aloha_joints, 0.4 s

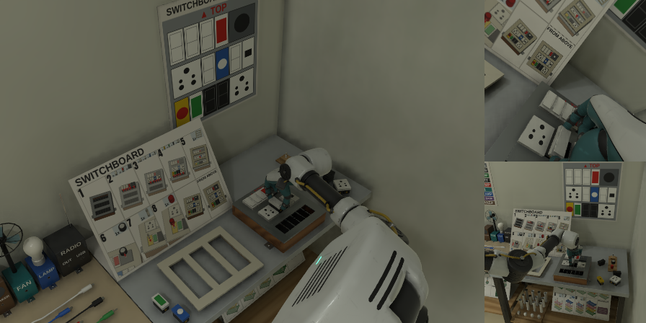R joints 18 58 61 62 -54 -11, 442 -678 77, 1 2 -100, 97 -26 0, 25, tips 15 19 124, 14 73 125, 7 45 63, -10 43 56, -22 42 51. Torso joints 368. Base. Camera -24 244 1051, 42 -66 -63, -84 -54 0
[0.316, 1.013, 1.061, 1.090, -0.942, -0.201, 0.26, 0.015, 0.019, 0.124, 0.014, 0.073, 0.125, 0.007, 0.045, 0.063, -0.010, 0.043, 0.056, -0.022, 0.042, 0.051, 0.368, 0.000, 0.000, 0.000]

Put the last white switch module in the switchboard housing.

[0.330, 0.991, 1.028, 1.080, -0.929, -0.228, 0.10, 0.016, 0.038, 0.120, 0.017, 0.053, 0.121, 0.007, 0.045, 0.063, -0.010, 0.044, 0.056, -0.021, 0.042, 0.051, 0.368, 0.000, 0.000, 0.000]
